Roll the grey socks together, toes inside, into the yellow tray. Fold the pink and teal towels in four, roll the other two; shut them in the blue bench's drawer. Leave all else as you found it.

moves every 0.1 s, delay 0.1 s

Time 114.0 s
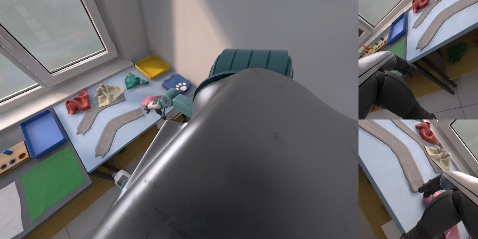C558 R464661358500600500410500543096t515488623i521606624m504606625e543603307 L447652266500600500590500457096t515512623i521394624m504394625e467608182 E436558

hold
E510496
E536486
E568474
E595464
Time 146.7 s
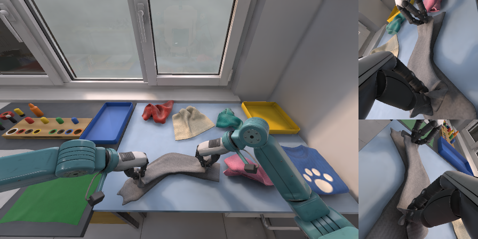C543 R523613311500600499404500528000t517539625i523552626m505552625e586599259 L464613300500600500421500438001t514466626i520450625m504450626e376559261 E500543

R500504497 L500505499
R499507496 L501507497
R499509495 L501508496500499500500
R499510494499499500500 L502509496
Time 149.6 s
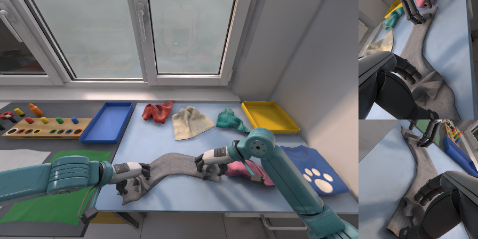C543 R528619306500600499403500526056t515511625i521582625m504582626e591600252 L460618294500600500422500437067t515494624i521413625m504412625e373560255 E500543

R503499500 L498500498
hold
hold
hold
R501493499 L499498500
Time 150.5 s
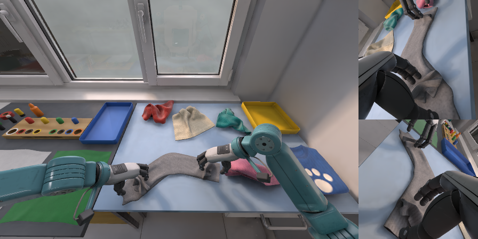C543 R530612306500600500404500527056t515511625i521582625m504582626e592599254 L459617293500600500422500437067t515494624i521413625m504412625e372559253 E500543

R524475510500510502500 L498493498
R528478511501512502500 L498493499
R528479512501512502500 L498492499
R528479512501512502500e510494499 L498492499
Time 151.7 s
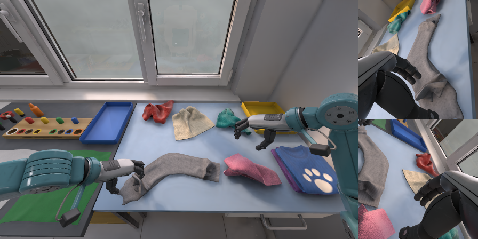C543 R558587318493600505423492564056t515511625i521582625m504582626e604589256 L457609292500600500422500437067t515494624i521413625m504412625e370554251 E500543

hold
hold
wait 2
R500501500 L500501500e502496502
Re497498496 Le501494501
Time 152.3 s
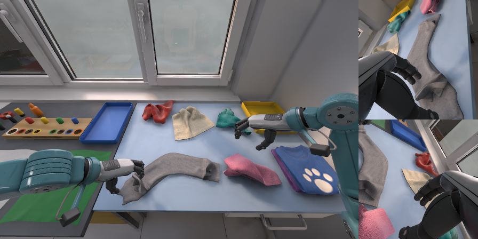C543 R558587318494600505423492564056t515511625i521582625m504582626e604589256 L457609292500600500422500437067t515494624i521413625m504412625e370554251 E500543

R500501500e496494493 Le502493499
Re497491490 Le503492497
Re497488487 L500501500e504490497
Re496487487 Le504489497
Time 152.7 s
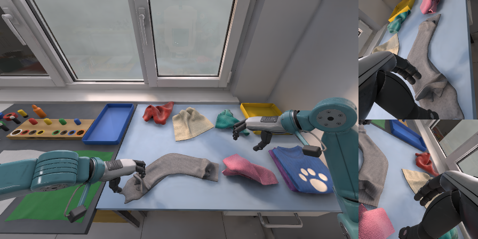C543 R558591320494600505423492564056t515511625i521582625m504582626e603591255 L457613294500600500422500437067t515494624i521413625m504412625e371555253 E500543

Re496486487 Le504488497
Re496486487 Le504488496
Re496485487 L500500500e505488496
R500500500e496486489 Le505488497
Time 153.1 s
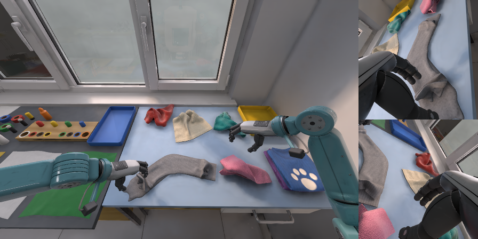C543 R558600324494600505423492564056t515511625i521582625m504582626e601594254 L457622298500600500422500437067t515494624i521413625m504412625e372559255 E500543

Re496488491 Le504490498
Re497490493 L500499500e503492498
R500499500 Le502494498
hold
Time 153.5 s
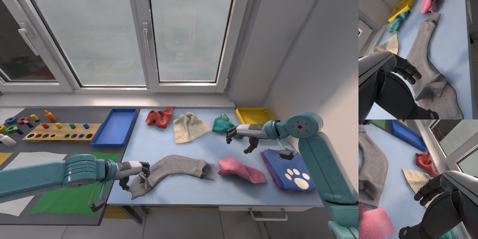C543 R558607328494600505423492564056t515511625i521582625m504582626e600596253 L457629302500600500422500437067t515494624i521413625m504412625e374562258 E500543

hold
hold
hold
hold
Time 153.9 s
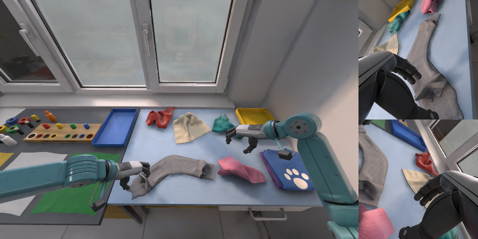C543 R558608328494600505423492564056t515511625i521582625m504582626e600596253 L457630302500600500422500437067t515494624i521413625m504412625e374562258 E500543

hold
R490502500500499500500t500504500i500497500m500496500 L499500499
R478505499499498500500t500506500i500495500m500495500 L497500497
R463508498499498499500i500495500m500495500 L495501495
R454509497499497498500t500505500i500495500m500495500 L493502494
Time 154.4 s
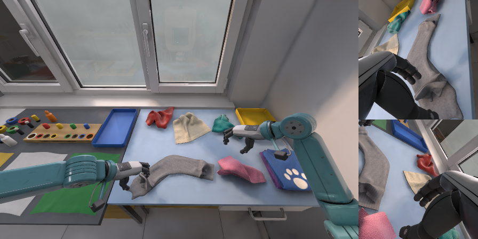C543 R555609328494600505423492563053t516513625i521580625m504580626e598597254 L456630302500600500422500437067t515494624i521413625m504412625e374562257 E500543

R449510496499496499500t500502500i500498500m500499500 L493503494
R449510496499496499500t500511498i500493499m500496499 L493503494
R449511497499496499500t500501500i500499500m500499500e468508511 L493503494
R449511497499496499500t500508499i500494499m500496499 L494504495
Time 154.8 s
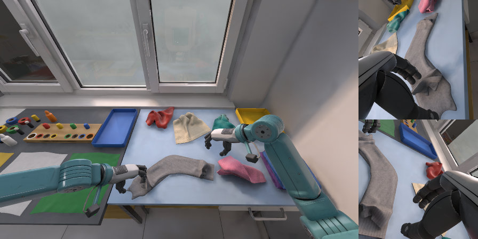C543 R533613326496600503419495559040t516520624i521574625m504575625e588600259 L453631299500600500422500437067t515494624i521413625m504412625e372561254 E500543

R449511497500496499500t499497500i500502500m500501500 L495507496
R450511496500496499500t500497500m500501500 L496509497
R450510496499497499500e472499513 L498509498
R449511497499497499500e481492519 L499509498
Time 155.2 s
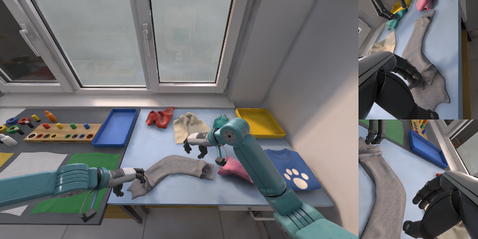C543 R514618325498600502416497555035t515523624i521572625m504573625e574602263 L451633297500600500422500437067t515494624i521413625m504412625e371561252 E500543

R451514497499496499500e488487522 L500509499
R456520497500497499500e486490517 L500509500
R466532498500498500500e484499504 L500509500
R477541499 L500509500
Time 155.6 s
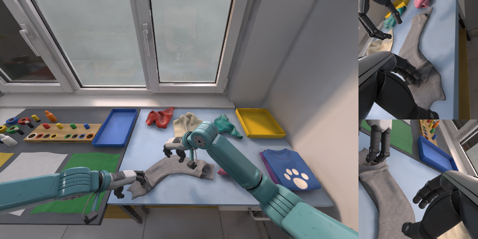C543 R491624324500600500414500550040t515520624i521574625m504574625e566598271 L451637297500600500422500437067t515494624i521413625m504412625e372562252 E500543

R489539500 L500508500
R498530500 L500506500
R501516500
R501506499
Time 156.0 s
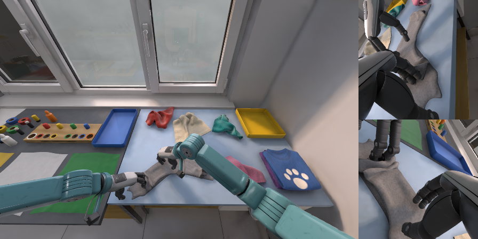C543 R485638323500600500413500549040t515520624i521574625m504574625e562600269 L451641297500600500422500437067t515494624i521413625m504412625e372564252 E500543

hold
R500500500
hold
R500501500
R500502500 L500501500
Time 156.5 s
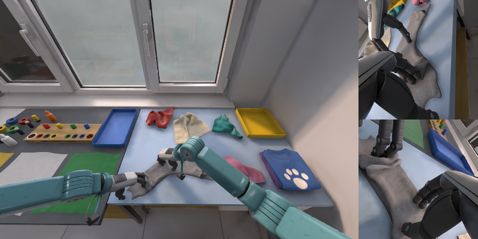C543 R485641323500600500413500549040t515520624i521574625m504574625e562601268 L451641297500600500422500437067t515494624i521413625m504412625e372564252 E500543

R500503500
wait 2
Ri500500501
hold
Rt499500501 L498500499
Ri500501500 L496500497
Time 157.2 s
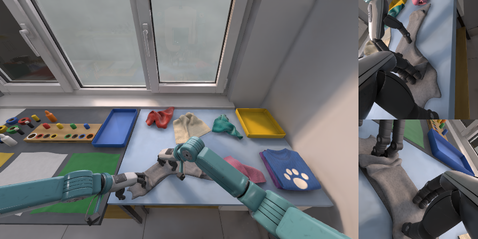C543 R485642323500600500413500549040t515519624i521574626m504574625e562601268 L451641297500600500422500437067t515494624i521413625m504412625e372564252 E500543

L494501495
L494501495
Rm499501501 L494500496
Rt500499500i500501500 L494500496
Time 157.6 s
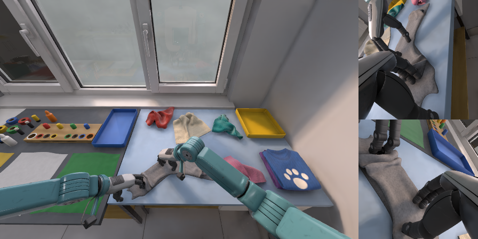C543 R485641323500600500413500549039t515520625i521574626m504574625e562601268 L449641295500600500422500437067t515494624i521412625m504412625e371563250 E500543

L495500496
L495500496
Rt500499499 L495500496
L494500495
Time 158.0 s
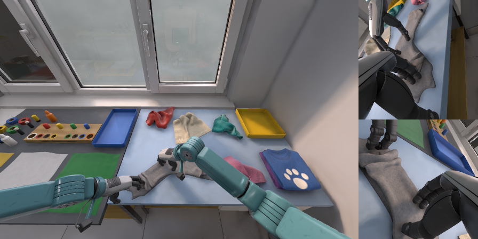C543 R485641323500600500413500549040t515519625i521574625m504574626e562601268 L447641293500600500422500437067t515494624i521412625m504412625e370561248 E500543

L494500495
Rm501500500 L494500496
L495500496
L495500496
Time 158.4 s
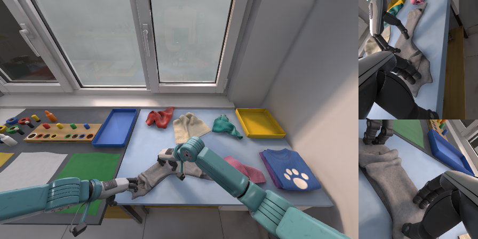C543 R485641323499600500413500549040t515519624i521574625m504574626e562601268 L444641291500600500422500437067t515494624i521412625m504412625e369560246 E500543

hold
L499500499
Rt500500501i500501500m500501500
hold
hold
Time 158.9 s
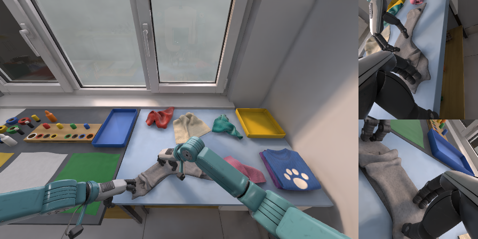C543 R485641323499600500413500549040t515519624i521574625m504574625e562601268 L443641290500600500422500437067t515494624i521412625m504412625e368559245 E500543

L501494501
L502487502
L507482506
L512482510
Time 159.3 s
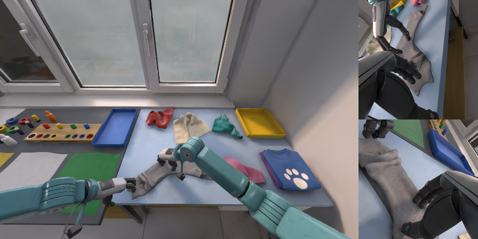C543 R485641323500600500413500549040t515519625i521575625m504575625e562601268 L443638291500600500422500437067t515494624i521412625m504412625e368558245 E500543

L518487515
L522494518
L524497520
Rm499500500 L524498520
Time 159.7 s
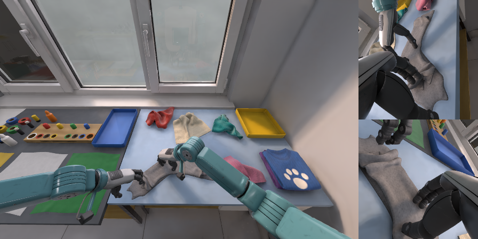C543 R485641323500600500413500549040t515519625i521575625m504575625e562601268 L451633297500600500422500437067t515494624i521412625m504412625e370560251 E500543

Rt500500499 L524498520
L523500519
L517510514e515510518
L509521507
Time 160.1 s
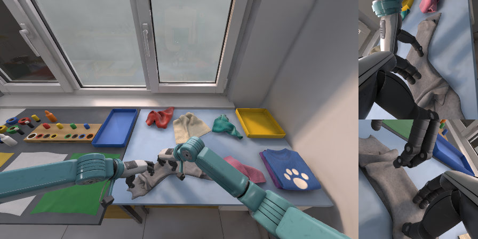C543 R485641323500600500413500549040t515519624i521574625m504574625e562601268 L461633305500600500422500437067t515494624i521412625m504412625e377566261 E500543

L503522503
L501517501
Rt501499501m501500501 L500509500
hold
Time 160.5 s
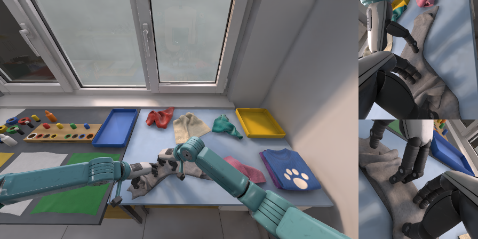C543 R485641323500600500413500549040t515519624i521574625m503574625e562601268 L463641307500600500422500437067t515494624i521412625m504412625e381570263 E500543

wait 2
Ri501500500m500501500
L499501499
L496501497m501501501
R500501500t499500500 L494500496
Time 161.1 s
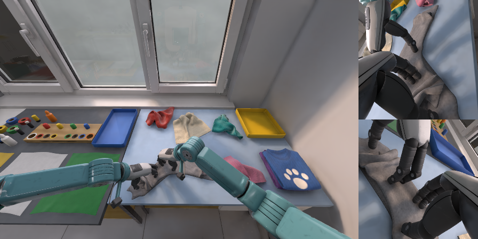C543 R485641323500600500413500549040t516519625i522574625m504574626e562601268 L463641306500600500422500437067t515494624i521412625m504412625e381570263 E500543

L493500495
Ri499500500 L494500495
L494501495
L494501495
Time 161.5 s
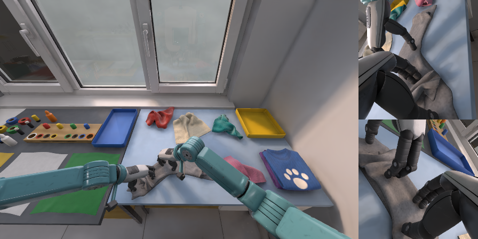C543 R485641323500600500413500549040t515519625i521574625m504574625e562601268 L460641304500600500422500437067t515494624i521412625m505412626e379569261 E500543

L493501494m500501499
L493500494m499501499
L494500495
L494501495
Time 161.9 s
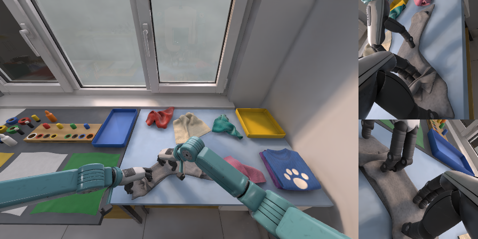C543 R485641323500600500413500549040t515519625i521574625m504574625e562601268 L457641302500600500422500437067t515494624i521412625m504413625e377568258 E500543

Rt500500499 L493501495
L493500495
Rm499501500 L494500495i500501500
L495500496
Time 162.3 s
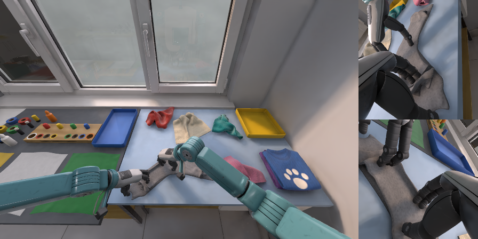C543 R485641323500600500413500549040t515520624i521574625m504574625e562601268 L454641300500600500422500437067t515494624i521412625m504412625e375567256 E500543

hold
Rt500499501m500501500
Lm501502500
hold
Li500502501
Ri500500501 L498501498m500503501
Rt499499500 L496501497
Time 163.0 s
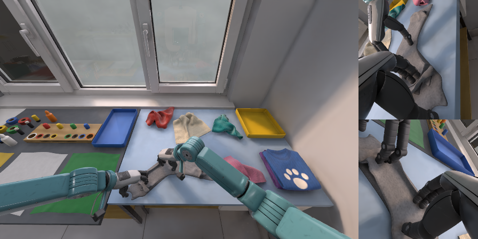C543 R485641323500600500413500549040t515520624i521574625m504575625e562601268 L454641299500600500422500437067t515494624i521412625m504412625e374566255 E500543

L495501496i500502500
Rm501500500 L495501496m500503500
L494501495
Ri500499499 L494501495i500501499m500504499
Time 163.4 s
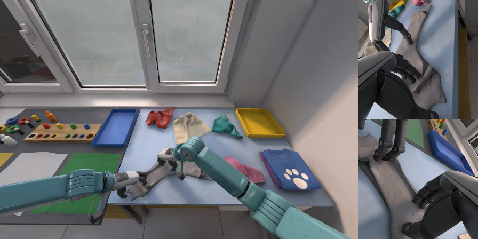C543 R485641323499600500413500549040t515519624i521575626m504575625e562601268 L452641298500600500422501437067t515494624i521413626m504411626e373565253 E500543

L494502495m500505499
L495502496
L495501496
Rm499499500 L494501496
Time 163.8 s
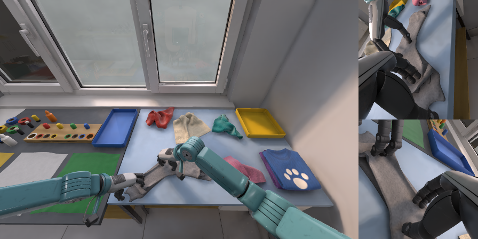C543 R485641323499600500413500549040t515519624i521574625m505575625e562601268 L450641296501600501422501437067t515494624i521413625m504412625e372564251 E500543

L494502495
L495502495m499504500
Rt500499500 Li500502501
hold
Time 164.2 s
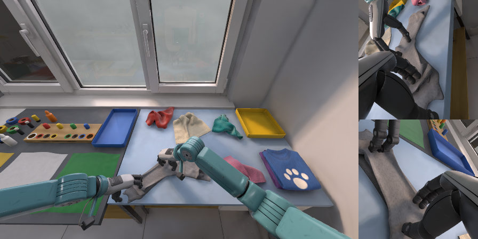C543 R485641323500600500413500549040t515519624i521574625m504574625e562601268 L448641295501600501422501437067t515494624i521412625m504412625e371562249 E500543

Rm500500501 L498502499
hold
Ri500501500
hold
Rt499499500m500501500 Lm500504500
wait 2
R500496500 L500499500
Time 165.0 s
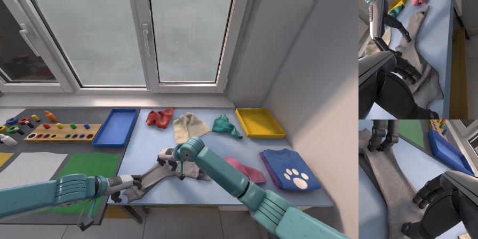C543 R485641323500600500413500549040t516519624i521575625m504574626e562601268 L448641294501600501422501437067t515494624i521412626m504412625e370562249 E500543

R501490500 L501495501i500503500m501505500
R501483501i500499500 L502491502
R502478500500499500500 L503487502i500501500m501500500
R507477500500496500500t500501500 L502485502i500498500m500497500
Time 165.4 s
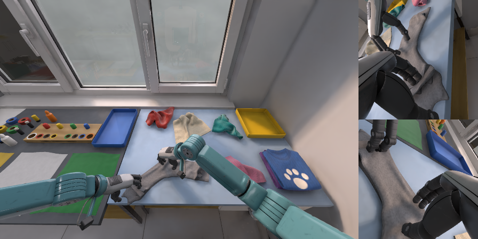C543 R486638323500600500413500550041t515519624i521575625m504575626e563600269 L448639294500600500422500437064t515494624i521415626m504417625e370562249 E500543

R513480501500493500500 L502484502m499496500
R517483502500492500500 L502485502
R518485502499491500500 L503485502
R515488502499492500500 L501488501
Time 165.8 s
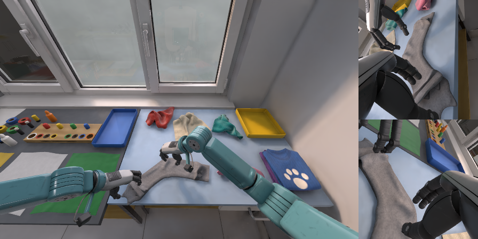C543 R490629324500600500409500542040t515519624i521574625m504575626e567598272 L449633295500600500422500437066t515494625i521413626m504413625e370559249 E500543

R511491501500494500500 L501491501
R506495500
L500499500
hold
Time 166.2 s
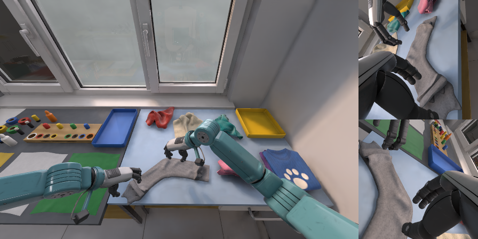C543 R495625324500600500406499534040t515519624i521574625m504575626e571595274 L450629296500600500422500437066t515494625i521413626m504413625e369558250 E500543

hold
hold
hold
R500501500
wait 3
L501501500501500500500t500495500i500504500m500505500
L502502500501499499500t500490500i500509500
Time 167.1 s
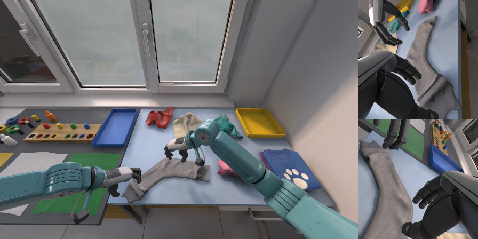C543 R495625324500600500406500534040t515519624i521574625m504575626e571596274 L450629296500600500422500437066t515494625i521413626m504413625e369558249 E500543

L502503500502499498500t500495500i500504500m500505500
L503504500503499497500t500496500i500504500m500505500
L503506500503498497500t500501500i500501500m500501500
L503509500502498497500t500496500i500504500m500501500
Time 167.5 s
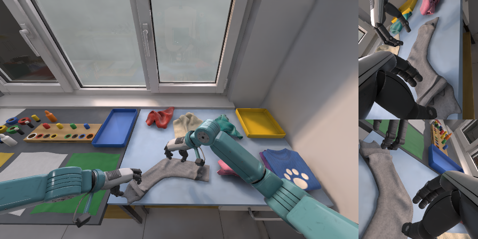C543 R495625324500600500406500534040t515519624i521574625m504575626e571596274 L451630296503600503424505436052t515487625i521420626m504420625e369559249 E500543

L502511500502499497500t500499500i500502500m500502500
L502512500t500498500i500502500m500502500
L501510500t500493499i500505499m500504499
L500508500t500499500i500500499m500501500
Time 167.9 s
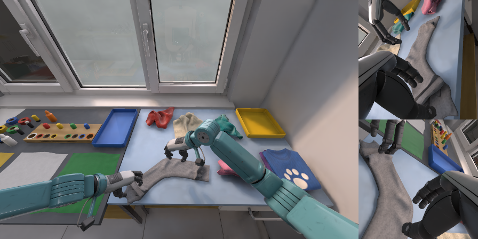C543 R495625324500600500406500534040t515519624i521574625m504575626e571596274 L452635296506600506425508435048t515485625i521423626m504421625e370562248 E500543

Li500499500
hold
L500500500
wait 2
L500502500
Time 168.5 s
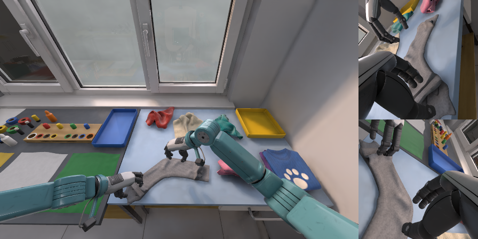C543 R495625324500600500406500534040t515519624i521574625m504575626e571596274 L452636296506600506425508435047t515484625i521422625m504422625e370563248 E500543

L500504500
L500506500
L500507500
L500508500
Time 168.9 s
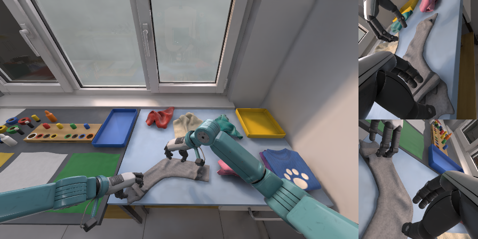C543 R495625324500600500406500534040t515519624i521574625m504575626e571596274 L452638296506600506425508435047t515484625i521423625m504422625e371564248 E500543

L500508500
L500507500
L501505500
hold
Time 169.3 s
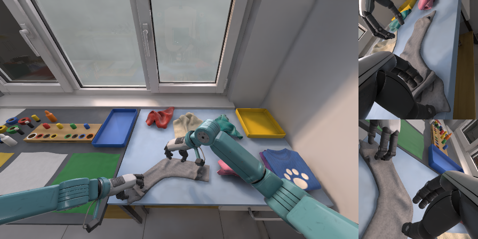C543 R495625324500600500406500534040t515519624i521574625m504575626e571596274 L452641296506600506425508435047t515484625i521423625m504422625e371565248 E500543

L500501500
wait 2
L500501501t500495500i500505500m500505500
L501501501e501498505
L502501502499499501500t500495500i500505500m500505500e502500506
L502501502t500495500i500505500m500505500
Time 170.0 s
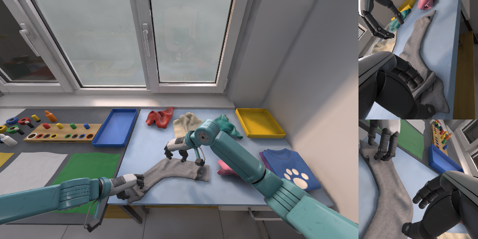C543 R495625324500600500406500534040t515519624i521574625m504575626e571596274 L452642296506600506425508435041t515482625i521426626m504426625e372565249 E500543

L502501502499500501500t500496500i500505500m500505500
L502501502t500495500i500505500m500505500
L502501502499500501500t500495500i500506500m500505500
L502501502499500501500t500495500i500506500m500505500
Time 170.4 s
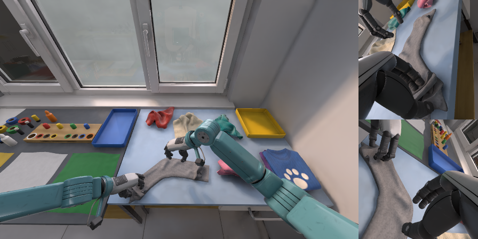C543 R495625324500600500406500534040t515519624i521574625m504575626e571596274 L453642297505600504425506434032t515477625i521431626m504430625e372566251 E500543

L502501502499500502500t500495500i500506500m500505500
L502502502t500495500i500506500m500505500
L502502502499500501500t500495500i500506500m500505500
L501502502499500501500t500494500i500507500m500505500
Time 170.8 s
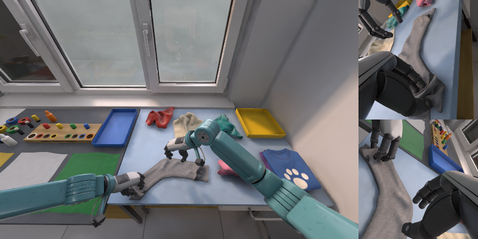C543 R495625324500600500406500534040t515519624i521574625m504575626e571596274 L454642298503600503425504434019t515471625i521438626m504437625e373567252 E500543

L501502501499500501500t500494500i500507500m500505500
L501502501499500502500t500494499i500508499m500505500
L501503501498500502500t500493499i500508499m500505500
L502503501t500493499i500508498m500506499
